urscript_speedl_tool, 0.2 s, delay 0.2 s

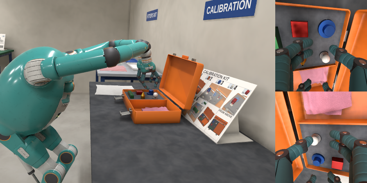R 102 297 1292, 25 97 6, -95 26 -20, 32, tips 0 -25 145, 12 24 146, -12 24 146. L 79 295 1416, 25 97 5, 94 -25 21, 32, tips 0 25 145, 12 -24 147, -12 -24 147. Base. Camera 441, 2 25 97, 100 -7 0

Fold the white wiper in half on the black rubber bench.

speedl(in_tool([0.000, 0.000, 0.000, 0.00, 0.00, 0.00]), a=5) # right
rq_move(190) # right
set_thumb([0.000, 0.000, 0.000]) # right
set_index([0.000, 0.000, 0.000]) # right
set_middle([0.000, 0.000, 0.000]) # right
speedl(in_tool([0.000, 0.000, 0.000, 0.00, 0.00, 0.00]), a=5) # left
rq_move(191) # left
set_thumb([0.000, 0.000, 0.000]) # left
set_index([0.000, 0.000, 0.000]) # left
set_middle([0.000, 0.000, 0.000]) # left
set_base([-0.049, 0.173, 0.00])
